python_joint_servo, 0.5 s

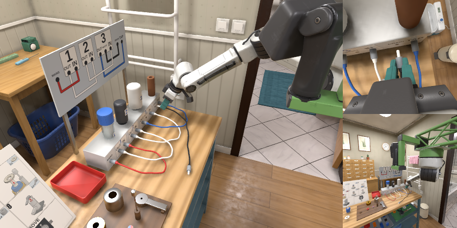R joints 64 87 -124 86 70 -32 38, 923 -303 54, 47 0 -88, 0 -100 0, 14. Torso joints 455. Base. Camera 519 604 712, 30 -75 -58, -93 -37 0
arm.servo_j([1.124, 1.525, -2.162, 1.499, 1.214, -0.551, 0.655])
arm.gripper.move(0.014)
torso.move(0.455)
base.move(0.000, 0.000, 0.000)

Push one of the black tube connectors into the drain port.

arm.servo_j([1.116, 1.507, -2.151, 1.477, 1.211, -0.560, 0.638])
arm.gripper.move(0.000)
